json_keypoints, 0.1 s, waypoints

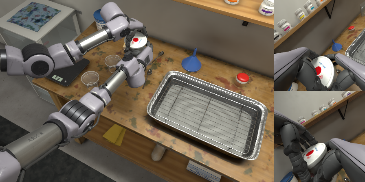R 759 69 1090, 34 89 -31, 94 -31 13, 86, tips 16 -13 123, 24 90 126, 5 87 127, -14 84 122, -35 79 109. L 751 67 1125, 4 0 -100, -100 -2 -4, 96, tips 15 12 123, 26 -106 124, 5 -101 126, -15 -98 122, -38 -95 107. Base. Camera 185 -487 1811, 43 41 -80, 70 -72 0
{"right": {"points": [718.5, -37.8, 1127.1, 709.0, 85.3, 1082.6, 809.0, 52.2, 1096.7], "thumb": [15.9, -12.6, 122.7], "index": [24.5, 90.4, 125.6], "middle": [5.0, 87.1, 127.0], "ring": [-14.1, 84.2, 122.4], "little": [-34.7, 78.7, 108.9]}, "left": {"points": [746.0, 67.3, 1244.8, 693.3, 66.5, 1122.4, 809.2, 68.5, 1127.5], "thumb": [14.6, 11.8, 122.8], "index": [26.0, -106.1, 124.0], "middle": [5.0, -100.6, 125.7], "ring": [-15.3, -97.9, 122.2], "little": [-38.2, -95.3, 106.6]}, "base": [0.0, 0.0, 0.000]}

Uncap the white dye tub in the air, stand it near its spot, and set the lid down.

{"right": {"points": [720.3, -38.7, 1126.4, 715.7, 82.1, 1083.0, 802.6, 54.9, 1095.0], "thumb": [17.5, 28.3, 126.7], "index": [24.5, 67.6, 124.2], "middle": [5.0, 61.9, 122.1], "ring": [-16.1, 81.7, 122.2], "little": [-34.9, 78.5, 108.9]}, "left": {"points": [746.4, 68.5, 1252.8, 700.1, 68.0, 1130.2, 805.3, 69.8, 1135.7], "thumb": [15.6, -28.6, 125.6], "index": [24.0, -80.1, 129.0], "middle": [5.0, -82.0, 124.8], "ring": [-15.4, -92.0, 123.1], "little": [-38.8, -96.9, 106.4]}, "base": [0.5, 0.1, 0.000]}
